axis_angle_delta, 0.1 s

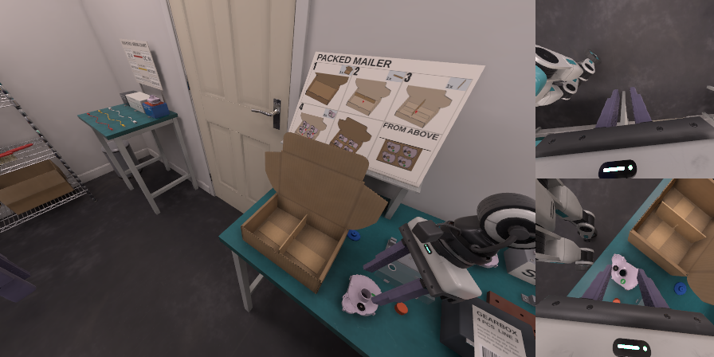R 338 -237 112, 5 37 -93, 99 -12 0, 58. L 280 400 240, 0 0 -100, 58 82 0, 25. Base. Head 0 39. Camera 155 1 562, 77 1 -64, 1 -100 0

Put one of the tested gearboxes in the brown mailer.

right position: -0.1 -0.1 -1.3; rotation: 0.00 0.22 0.98 2.3
left position: 0.0 0.0 0.0
base: 0.0 0.0 0.0
